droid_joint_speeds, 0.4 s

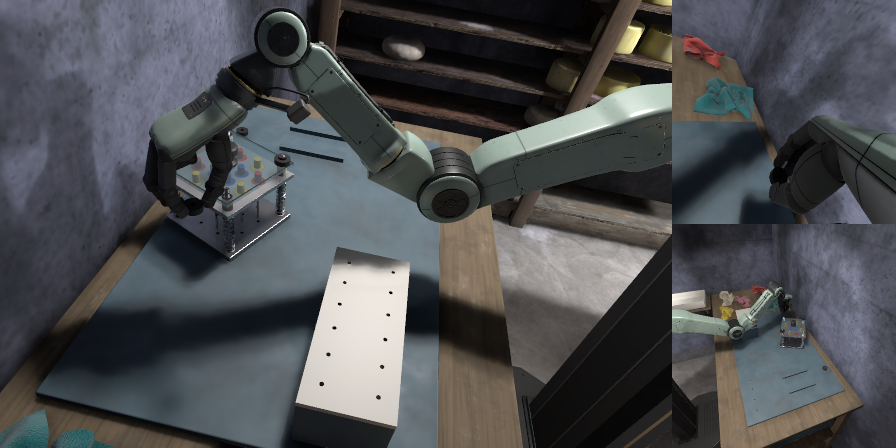R joints -7 52 80 21 -95 -24, 795 185 1064, 6 5 -100, 77 64 8, 21, tips 19 33 149, 31 73 151, 8 73 150, -13 52 67. Torso joints 588. Base. Camera 547 664 1493, 5 -75 -66, -98 -17 12

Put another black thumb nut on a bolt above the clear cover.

[0.28, -0.01, 0.12, 0.36, -0.29, -0.36, 0.94, 0.000, 0.000, 0.000, 0.000, 0.000, 0.000, 0.000, 0.000, 0.000, 0.000, 0.000, 0.000, 0.000, 0.000, 0.000, 0.000]
